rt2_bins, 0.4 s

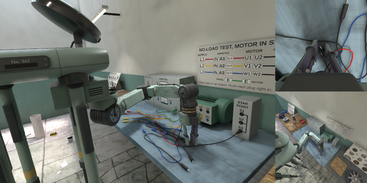R 557 -222 22, -2 -7 -100, -94 33 0, 21. Base. Camera 39 -646 437, 49 84 -23, 85 -52 -8

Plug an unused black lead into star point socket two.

0 111 126 130 128 128 128 210 128 128 128
